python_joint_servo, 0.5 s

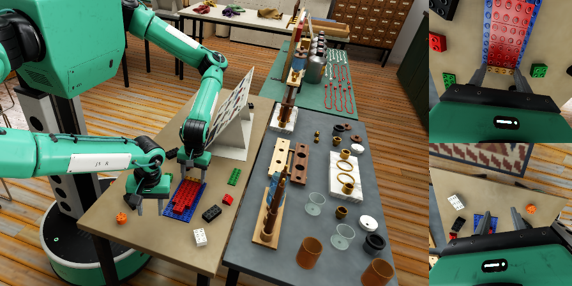R joints 89 49 -118 113 77 -65 -50, 497 -249 833, 0 -1 -100, -89 -45 1, 45. L joints 64 17 -96 91 -116 78 -6, 514 -1 759, 0 0 -100, -99 -11 0, 63. Torso joints 663. Base. Camera 824 -684 1475, -27 76 -59, 92 38 8
right.servo_j([1.554, 0.860, -2.057, 1.967, 1.347, -1.128, -0.871])
right.gripper.move(0.045)
left.servo_j([1.122, 0.300, -1.668, 1.596, -2.017, 1.365, -0.099])
left.gripper.move(0.063)
torso.move(0.663)
base.move(0.000, 0.000, 0.000)

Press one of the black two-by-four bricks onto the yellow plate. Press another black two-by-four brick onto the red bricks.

right.servo_j([1.539, 0.797, -2.047, 1.909, 1.365, -1.122, -0.954])
right.gripper.move(0.082)
left.servo_j([1.131, 0.304, -1.662, 1.611, -2.007, 1.377, -0.095])
left.gripper.move(0.077)
